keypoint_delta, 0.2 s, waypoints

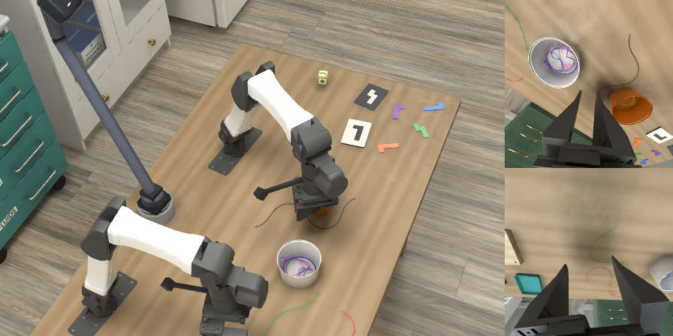R -184 1388 737, 5 100 -2, 18 1 98, 75. L 16 1382 1022, 3 100 -4, -11 5 99, 26. Camera 2318, -5 76 65, 100 7 0

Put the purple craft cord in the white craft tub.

R500500500500501500501501499 L514503544491499507498502508
